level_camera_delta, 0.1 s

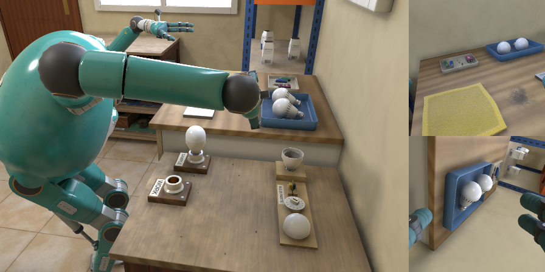R 124 300 738, 26 41 87, -15 -87 46, 86, tips 0 -54 146, 12 50 146, -12 50 146. L -96 252 1379, 87 7 -48, -49 15 -86, 126, tips 0 75 145, 12 -74 147, -12 -74 147. Base. Camera 538, 0 48 88, 100 0 0

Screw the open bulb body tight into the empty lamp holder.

R511509501472477456492t500505501i500491500m500491500 B500500500
